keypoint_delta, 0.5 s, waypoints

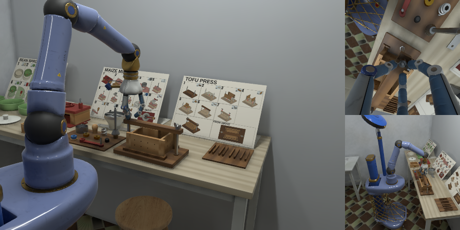R -157 358 1164, 0 100 1, 43 -1 90, 25, tips 0 -21 147, 18 10 147, -17 10 147. Base. Camera 1363, 1 29 96, 100 -4 0

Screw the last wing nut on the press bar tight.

R494500491480499538522500461t500499500i499500499m500500500 B500500500
